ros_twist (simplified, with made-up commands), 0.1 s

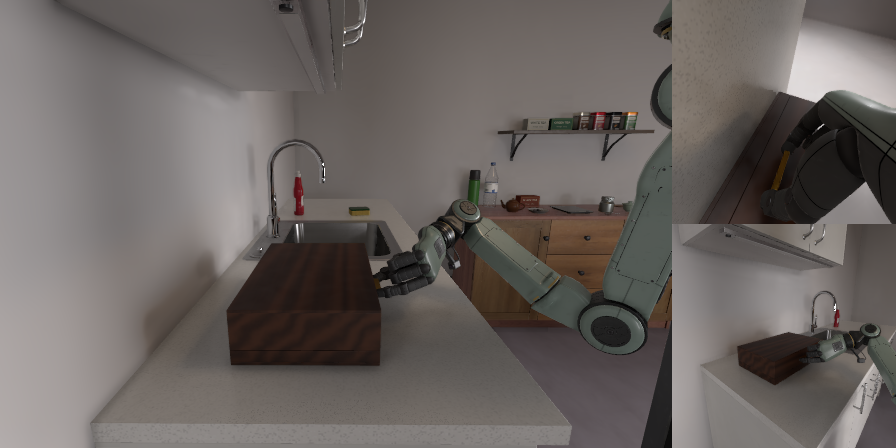R 554 -95 64, 91 2 -42, -2 100 0, 33, tips 20 21 149, 20 92 150, 8 54 76, -14 51 67. Base. Camera 628 582 354, 3 -97 -23, -100 -3 0

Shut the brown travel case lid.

twist: {linear: {x: 0.000, y: 0.000, z: 0.000}, angular: {x: 0.00, y: 0.00, z: 0.00}}
gripper: {position: 0.032}
thumb: {thumb_x: 0.000, thumb_y: -0.045, thumb_z: 0.005}
index: {index_x: -0.005, index_y: 0.045, index_z: 0.005}
middle: {middle_x: 0.000, middle_y: 0.000, middle_z: 0.000}
ring: {ring_x: 0.000, ring_y: 0.000, ring_z: 0.000}
cmd_vel: {linear: {x: 0.000, y: 0.000}, angular: {z: 0.00}}
